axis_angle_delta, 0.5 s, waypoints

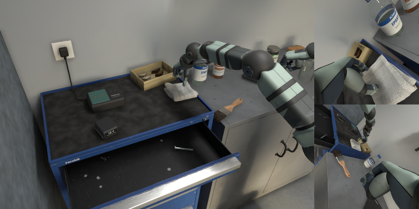R 414 -61 281, 15 9 -98, 85 49 18, 0, tips 18 37 68, 15 40 105, 5 36 62, -8 34 56. L 692 269 192, -8 11 -99, -99 10 9, 30, tips 13 -10 104, 13 -69 105, 5 -36 62, -8 -34 55. Camera -87 864 806, 68 -41 -61, -51 -86 0

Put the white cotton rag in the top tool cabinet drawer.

right position: 0.0 0.0 0.0; thumb: 0.0 0.1 -0.1; index: 0.0 0.0 0.0; middle: 0.0 0.0 0.0; ring: 0.0 0.0 0.0
left position: -1.8 0.1 0.9; rotation: -0.99 -0.17 0.00 5.3; gripper: 2.9; thumb: 0.0 -0.1 0.0; index: 0.0 0.0 0.0; middle: 0.0 0.0 0.0; ring: 0.0 0.0 0.0
